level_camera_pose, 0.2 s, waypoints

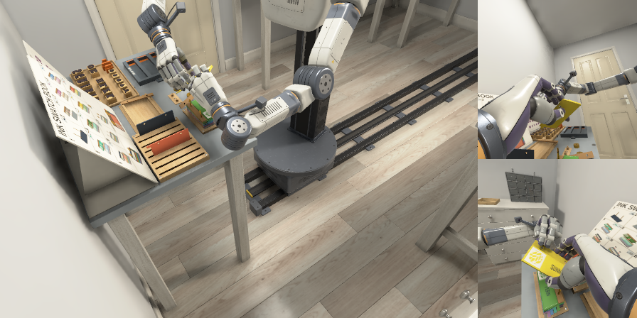R -177 517 838, 55 80 -23, -5 -24 -97, 55, tips 15 12 125, 21 81 125, 4 82 125, -12 80 122, -27 78 109. L -133 493 812, -30 21 93, 43 90 -6, 13, tips 15 -33 124, 23 -61 125, 6 -61 126, -10 -40 62, -21 -39 57. Base. Camera 1467, -5 72 69, 100 6 0
R456629460555580477495476403055t500500500i500500500m500500500r500500500l500500500 L467623453470521593543590494013t500500500i500500500m500500500r500500500l500500500 B500500500

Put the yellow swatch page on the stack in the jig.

R456629460555581477495476403040t500506500i500497500m500499500r500499500 L467623452r500500504l501500503
